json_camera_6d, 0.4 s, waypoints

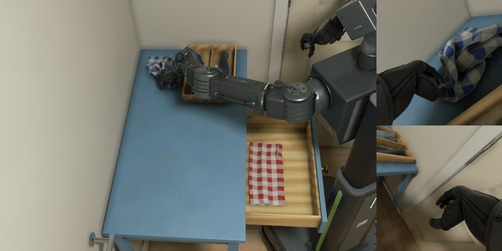R 471 -295 1727, 7 60 80, -30 -75 59, 34, tips 13 16 104, 18 62 105, 4 63 105, -10 63 102, -23 65 92. L -81 -176 1855, 5 60 80, 99 8 -12, 11, tips 13 -30 102, 17 -53 104, 3 -55 105, -11 -53 102, -23 -54 92. Base. Camera 2154, -8 -60 -79
{"right": {"position": [0.471, -0.295, 1.727], "rotation": [-0.951, 0.283, -0.125, -0.300, -0.747, 0.593], "gripper": 0.034, "thumb": [0.013, 0.016, 0.104], "index": [0.018, 0.062, 0.105], "middle": [0.004, 0.063, 0.105], "ring": [-0.010, 0.063, 0.102], "little": [-0.023, 0.065, 0.092]}, "left": {"position": [-0.081, -0.176, 1.855], "rotation": [0.137, -0.793, 0.593, 0.989, 0.082, -0.119], "gripper": 0.011, "thumb": [0.013, -0.030, 0.102], "index": [0.017, -0.053, 0.104], "middle": [0.003, -0.055, 0.105], "ring": [-0.011, -0.053, 0.102], "little": [-0.023, -0.054, 0.092]}, "base": [0.000, 0.000, 0.000]}

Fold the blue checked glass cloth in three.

{"right": {"position": [0.470, -0.295, 1.727], "rotation": [-0.951, 0.284, -0.124, -0.300, -0.747, 0.593], "gripper": 0.033, "thumb": [0.013, 0.017, 0.104], "index": [0.018, 0.063, 0.105], "middle": [0.004, 0.063, 0.105], "ring": [-0.010, 0.063, 0.102], "little": [-0.023, 0.064, 0.092]}, "left": {"position": [-0.082, -0.174, 1.857], "rotation": [0.136, -0.794, 0.593, 0.990, 0.083, -0.116], "gripper": 0.000, "thumb": [0.014, -0.041, 0.099], "index": [0.017, -0.046, 0.103], "middle": [0.003, -0.051, 0.103], "ring": [-0.011, -0.050, 0.102], "little": [-0.023, -0.051, 0.092]}, "base": [0.000, 0.000, 0.000]}
